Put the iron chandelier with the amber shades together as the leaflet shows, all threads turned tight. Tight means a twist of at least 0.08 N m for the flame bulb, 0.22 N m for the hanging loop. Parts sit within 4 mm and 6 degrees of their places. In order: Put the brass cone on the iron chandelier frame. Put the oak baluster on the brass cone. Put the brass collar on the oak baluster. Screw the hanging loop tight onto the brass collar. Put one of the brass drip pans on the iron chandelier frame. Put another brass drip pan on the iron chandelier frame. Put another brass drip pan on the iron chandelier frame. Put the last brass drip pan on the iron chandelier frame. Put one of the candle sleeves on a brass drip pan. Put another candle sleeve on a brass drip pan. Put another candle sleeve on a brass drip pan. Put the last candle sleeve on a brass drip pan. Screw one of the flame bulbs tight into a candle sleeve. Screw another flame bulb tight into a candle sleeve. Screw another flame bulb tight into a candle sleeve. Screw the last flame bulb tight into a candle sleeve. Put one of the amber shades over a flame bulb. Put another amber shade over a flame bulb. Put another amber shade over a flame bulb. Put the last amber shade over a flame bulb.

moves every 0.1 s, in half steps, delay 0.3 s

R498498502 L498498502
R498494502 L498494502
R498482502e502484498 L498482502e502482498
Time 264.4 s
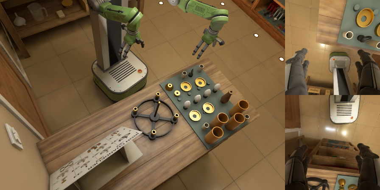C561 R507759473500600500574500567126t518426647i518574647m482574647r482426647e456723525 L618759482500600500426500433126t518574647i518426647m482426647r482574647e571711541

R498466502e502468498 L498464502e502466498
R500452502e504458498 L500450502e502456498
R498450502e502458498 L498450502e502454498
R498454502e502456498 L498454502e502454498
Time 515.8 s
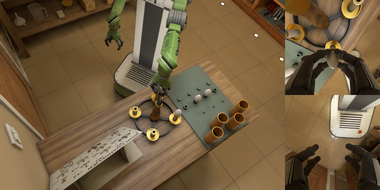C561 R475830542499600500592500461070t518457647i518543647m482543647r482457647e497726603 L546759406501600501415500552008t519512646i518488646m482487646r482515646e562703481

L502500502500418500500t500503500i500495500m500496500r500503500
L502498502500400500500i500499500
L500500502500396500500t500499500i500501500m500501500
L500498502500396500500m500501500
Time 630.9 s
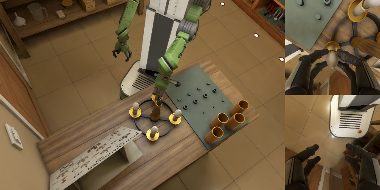C561 R491830516499600500592500461070t518457647i518543647m482543647r482457647e513726578 L547761406500600500462500407018t519517646i518483647m482482647r482517647e579714475

L502500502500522498500t500497498i500506497m500507497r500493497
L500500502500532500500t500495497i500509496m500511496r500488495
L500498502500534500500m500510497
L502498500498532500500t499495498i500508497
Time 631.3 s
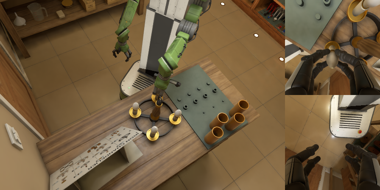C561 R491830516500600500592500461070t518457647i518543647m482543647r482457647e513726578 L547761406500600500462500408011t519513647i518486647m482483647r482516647e579714475

L502498500498532500500t499495498i500510496m500509497r500488496
L502496500500528500500t499495498i500511495m500510496r500487495
L502496500500520500500
L500496500500514500500
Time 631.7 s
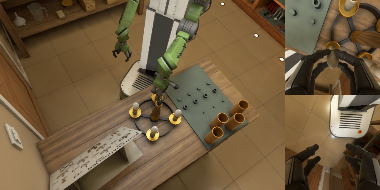C561 R491830516500600500592500461070t518457647i518543647m482543647r482457647e513726578 L547761407500600500440500420007t519510645i518488646m482487646r482515646e579713475

L502500500500500500500
hold
hold
hold
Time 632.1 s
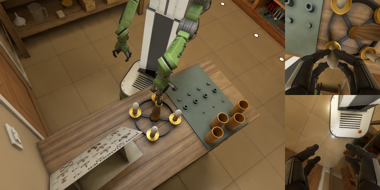C561 R491830516500600500592500461070t518457647i518543647m482543647r482457647e513726578 L547761407500600500428500430005t520509645i518488646m482490645r482514646e579712475

hold
Lt499496498
Lt499499499i500507497m500505497r500491496
Lt499506501i500499500m500497500r500499499
L502498500t498512502i500491501m500489501r500507500
Lt498514502i500489501m500487502r500509501
Lt498512502i500489501m500488502r500509501
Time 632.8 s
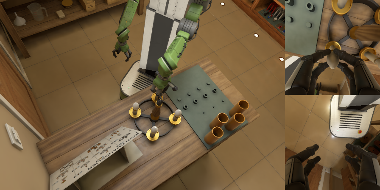C561 R491830516500600500592500461070t518457647i518543647m482543647r482457647e513726578 L547761407500600500430500428005t521509645i518488646m482490645r482514646e579713475

Lt499505500i500494500m500494500
Lt500501500i500498500m500499500r500502500
Lt500499500
L500500502t500499500r500499500
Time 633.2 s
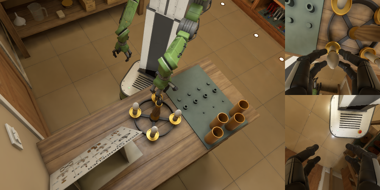C561 R491830516499600500592500461070t518457647i518543647m482543647r482457647e513726578 L547761407500600500430500429031t519524647i518477647m482477647r482523647e579712475

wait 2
L502476500
L504450498
L512426486500498500500
L521412471500496500500t500502500i500499500m500498500r500502500
L533410457500492500500
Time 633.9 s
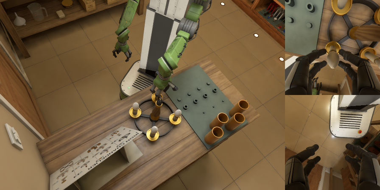C561 R491830516499600500592500461070t518457647i518543647m482543647r482457647e513726578 L547759407500600500430500429031t518523647i518476647m482477647r482523647e579712475

L541418445500490500500
L550432433500488500500i500499500e499454442
L556448425500488500500e502464432
L558478422500486500500e506476432
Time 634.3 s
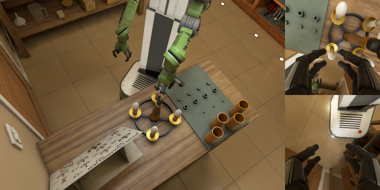C561 R491830516500600500592500461070t518457647i518543647m482543647r482457647e513726578 L551742401500600500432500427033t518525647i518476647m482476647r482524647e578702470

L558508424500486498500e511490442
Re502502502 L547550441498490498500e511520458
L531582459498494500500
L515600480
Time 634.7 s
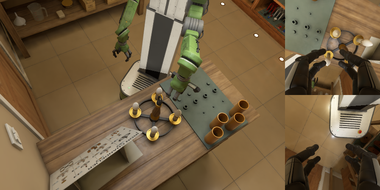C561 R491830516500600500592500461070t518457647i518543647m482543647r482457647e513726577 L563731385499600501439500421034t518525647i518475647m482475647r482525647e579693456

L506602494
L500586502
L498564504496500500500
L498536504
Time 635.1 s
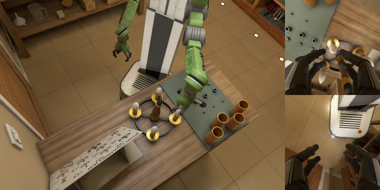C561 R491830516499600500592500461070t518457647i518543647m482543647r482457647e513726578 L570747375500600502443501418034t518525647i518475647m482475647r482525647e581700449

hold
L500502504
hold
hold
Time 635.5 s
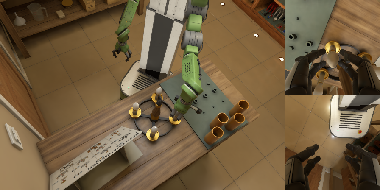C561 R491830516499600500592500461070t518457647i518543647m482543647r482457647e513726578 L570761375500600501443500418034t518525647i518475647m482475647r482525647e581708450

hold
L500498500500510500500t500495500i500505500m500505500r500494500
L500498500500518500500
L500498500500514500500t500495500i500505500m500505500r500494500
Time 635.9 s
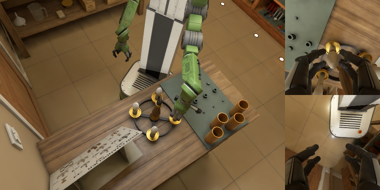C561 R491830516499600500592500461070t518457647i518543647m482543647r482457647e513726578 L570761375500600500443500418034t518525647i518475647m482475647r482525647e581708451

L502498502t500495500i500505500m500505500r500494500
Lt500495500i500505500m500505500r500494500
Lt500495500i500505500m500505500r500494500
Lt500495500i500505500m500505500r500499499
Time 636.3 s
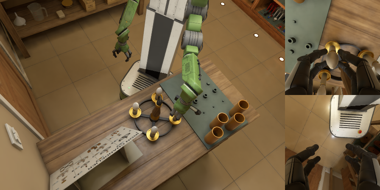C561 R491830516499600500592500461070t518457647i518543647m482543647r482457647e513726578 L570761375500600500436500423025t518521647i518479647m482479647r482520647e581707450

Lt500495500i500505500m500501500
L500498502498502500500t500495500i500505500
L500498502498514500500t500494500i500502500
L500498504500526500500t500494500i500500499
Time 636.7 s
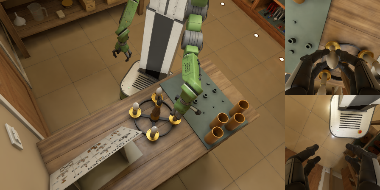C561 R491830516499600500592500461070t518457647i518543647m482543647r482457647e513726578 L570761375500600500436500423012t518514647i518485647m482484647r482517647e581707450

L500498504500530500500t500493499i500500499
L500500504500532500500t500496498i500505498m500504498r500496499
L500500504500532500500t499493496i500511496m500510496r500491497
L500498504500532500500t499491495i500515495m500514495r500487495
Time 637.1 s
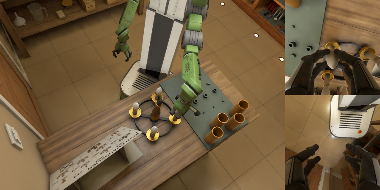C561 R491830516499600500592500461070t518457647i518543647m482543647r482457647e513726578 L571761375500600500429500430008t519511648i518487647m482483647r482517647e581707451

L500498504500534500500i500514494m500513495r500487495
L500496502500534500500i500512495
L500496502498534500500
L498496502498532500500
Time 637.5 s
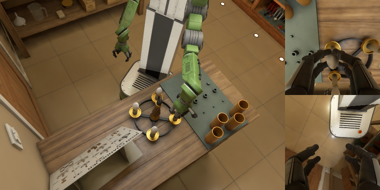C561 R491830516499600500592501461070t518457647i518543647m482543647r482457647e513726578 L571761375500600500413500451001t520507646i518490646m482487646r482516646e581706451

L498496500500524500500
L498496500500516500500
L500494500500512500500
L498494500500512500500
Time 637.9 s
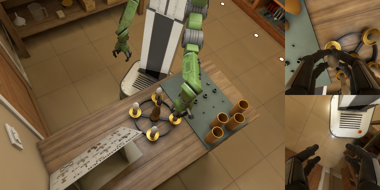C561 R491830516499600500592500461070t518457647i518543647m482543647r482457647e513726578 L571761375500600499404500472000t521504645i518489646m482491645r482515646e581706452

L498494500500512500500
L498494500500514500500
L498494500500522502500
L498494500498528502500
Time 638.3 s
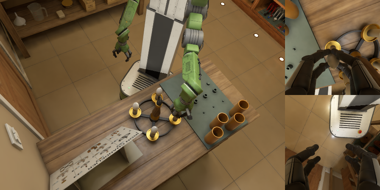C561 R491830516499600500592501461070t518457647i518543647m482543647r482457647e513726578 L571761375500600500402500480000t521503644i518489646m482492644r482514646e581705451

L498494500498520500500
hold
L498494498500504500500
hold
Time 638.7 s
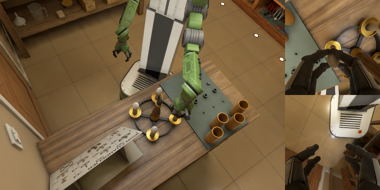C561 R491830516499600500592501461070t518457647i518543647m482543647r482457647e513726578 L571761375500600500400500495000t522501644i518488646m482495644r482514645e581705452

hold
L500498502500500500500
hold
hold
hold
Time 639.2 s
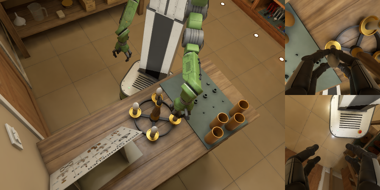C561 R491830516499600500592501461070t518457647i518543647m482543647r482457647e513726578 L571761375500600500400500496000t523501643i518488646m482495644r482513645e581705451

hold
Lt498500499i500513495m500502498r500491496
Lt498505501i500507497m500497500r500496498
Lt498514502i500496499m500488502r500504500
Lt498520503i500490500m500483503r500509501
L498498502t498522504i500488501m500481504r500509502
Lt498518503i500491501m500489502r500508501
Lt497507501m500496501r500504501
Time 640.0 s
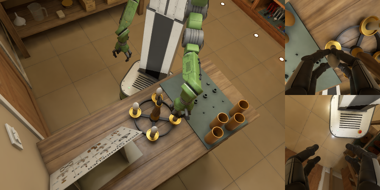C561 R491830516499600500592500461070t518457647i518543647m482543647r482457647e513726577 L571762375500600500400500495000t522502643i518488646m482495643r482514645e581705451

Lt498500500i500499500r500501500
Lt499497500r500499500
Lt500497500
hold
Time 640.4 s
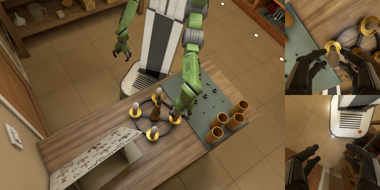C561 R491830516499600500592500461070t518457647i518543647m482543647r482457647e513726578 L571761375500600500400500496034t520527647i518477646m482476647r482524647e581705451

hold
L500494502
L500474502
L504450500
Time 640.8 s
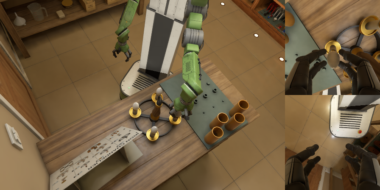C561 R491830516499600500592500461070t518457647i518543647m482543647r482457647e513726578 L571762375500600500400500496031t518523647i518477646m482477647r482523647e581705451

L520426491
L538414481500502500500t500502500i500498500m500498500r500502500
L561424466500504500500t500508500i500492500m500492500r500508500
L579446456500504500500t500513500i500487500m500487500r500513500
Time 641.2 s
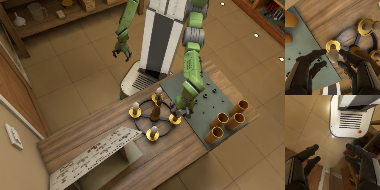C561 R491830516499600500592500461070t518457647i518543647m482543647r482457647e513726578 L571756375500600500400500496030t518523647i518477646m482477647r482523647e581702451

L591466450500504500500
L595482448500506500500
L597496448500506498500
L597504448498506498500
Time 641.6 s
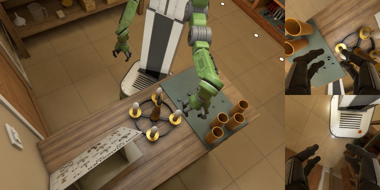C561 R491830516500600500592500461070t518457647i518543647m482543647r482457647e513726577 L585740367500600500400500499049t518533647i518468647m482468647r482532647e585693444

L593518450
L583532456498504500500
L557542471
L530542483
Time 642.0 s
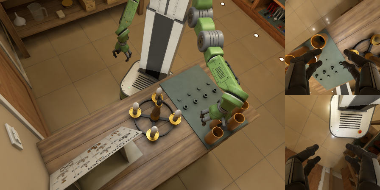C561 R491830516500600500592500461070t518457647i518543647m482543647r482457647e513726577 L606740355500600501400500503056t518536647i518464646m482464647r482536647e594686432

L510528496496500498500
hold
hold
hold
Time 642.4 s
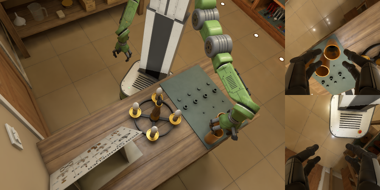C561 R492830516499600500592501461070t518457647i518543647m482543647r482457647e513726578 L617749349499600501400499505056t518536647i518464646m482464647r482536647e601684424

hold
L500500502
L500500502
L498500502
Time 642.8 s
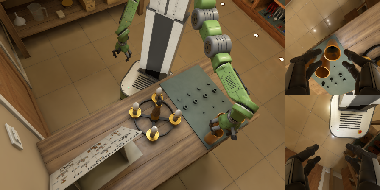C561 R491830516499600500592500461070t518457647i518543647m482543647r482457647e513726578 L617749349500600500400500505056t518536647i518464646m482464647r482536647e601685425

hold
hold
hold
L500520502
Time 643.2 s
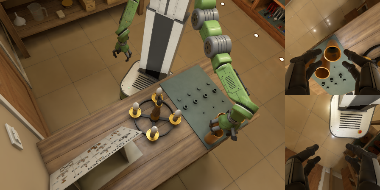C561 R491830516499600500592501461070t518457647i518543647m482543647r482457647e513726578 L617750349500600500400500505056t518536647i518464646m482464647r482536647e601685425

L500544502
L498560502
L498562502
L498560504
L500548502t500497500i500503500m500503500r500497500
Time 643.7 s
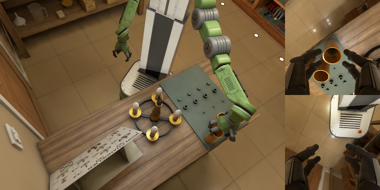C561 R491830516499600500592501461070t518457647i518543647m482543647r482457647e513726578 L617755349500600500400500505056t518536647i518464646m482464647r482536647e601687424

L500528502t500495500i500505500m500505500r500495500
L500510504t500495500m500505500r500495500
Lt500495500i500505500m500506500r500495500
Lt500495500i500505500m500506500r500494500
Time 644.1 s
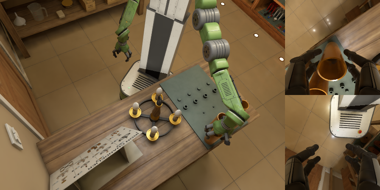C561 R491830516499600500592501461070t518457647i518543647m482543647r482457647e513726578 L617768349500600500400500505056t518536647i518464646m482464647r482536647e601691423

Lt500495500i500505500m500506500r500494500
Lt500498499i500501500m500503499r500498499
Lt500494498i500508498m500509497r500492497
Lt500490497i500515496m500516495r500485496
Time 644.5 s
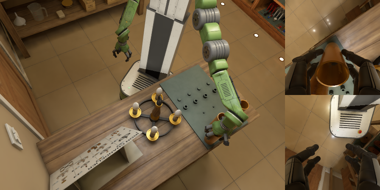C561 R491830516499600500592501461070t518457647i518543647m482543647r482457647e513726578 L617769349500600500400500505044t518529647i518470647m482470647r482530647e601692423

Lt500488497i500518495m500519495r500482495
Lm500518495
Li500516496
hold
L498494502
L498492502
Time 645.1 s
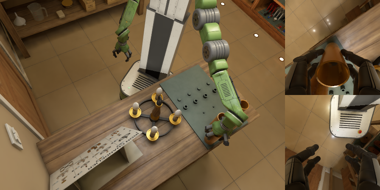C561 R491830516499600500592501461070t518457647i518543647m482543647r482457647e513726578 L617769349500600500400500505041t519528646i518471646m482472646r482528646e601692423

hold
hold
L498474504
L494452504
L478430505500498500500
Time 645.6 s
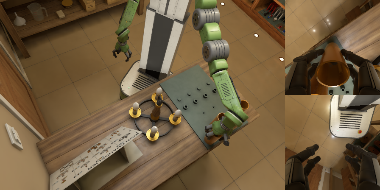C561 R491830516499600500592501461070t518457647i518543647m482543647r482457647e513726578 L617769349500600500400500505041t519528646i518471646m482472646r482528646e601692423

L458418505502496500500
L438416506502492500500
L424424506500490500500
L418434506500488500500
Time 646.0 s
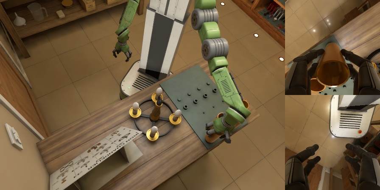C561 R492830516499600500592501461070t518457647i518543647m482543647r482457647e513726578 L615760349500600500400500504041t519528646i518471646m482472646r482528646e600690425

L414442506502486500500
L408448506502486500500
L406452506502486500500
L404456506502486500500
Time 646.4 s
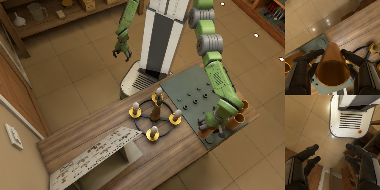C561 R491830516499600500592501461070t518457647i518543647m482543647r482457647e513726578 L598743349500600499400500496041t519528646i518471646m482472646r482528646e593687427

L402458507500486500500
L402462507500486502500
L402464507500486502500
L402468509500486500500
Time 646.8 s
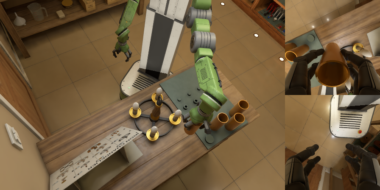C561 R491830516499600500592501461070t518457647i518543647m482543647r482457647e513726578 L578734350501600500401501485041t519528646i518471646m482472646r482528646e584683426

L400474509500484500500
L400486507500484502500
L408498506500486502500
L434516506
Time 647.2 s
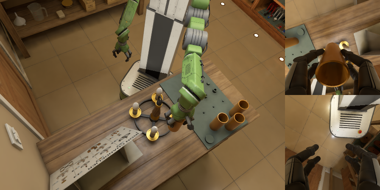C561 R491830516499600500592501461070t518457647i518543647m482543647r482457647e513726578 L557727351501600500403501474041t519528646i518471646m482472646r482528646e574679425

L464526503
L488520502
L498506504
hold
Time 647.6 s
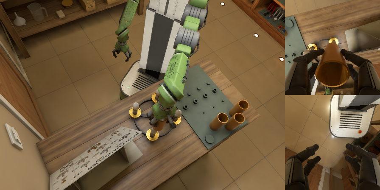C561 R491830516500600500592500461070t518457647i518543647m482543647r482457647e513726578 L540729351500600501406501467041t519528646i518471646m482472646r482528646e564677423

hold
hold
hold
L502498502500498500500
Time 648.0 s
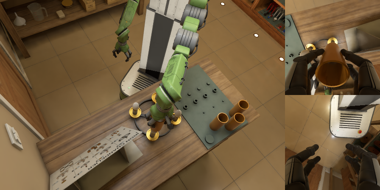C561 R491830516499600500592501461070t518457647i518543647m482543647r482457647e513726578 L539731351500600500406500467041t519528646i518471646m482472646r482528646e563679424

hold
L502498502
hold
hold
hold
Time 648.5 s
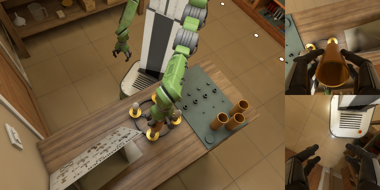C561 R491830516500600500592500461070t518457647i518543647m482543647r482457647e513726578 L539731351500600500406500466041t519528646i518471646m482472646r482528646e563679423

L500518504498500500500
L498540504496500500500t499488497i501516496m501516496r501483496
L498562504
L500572502
L502580504
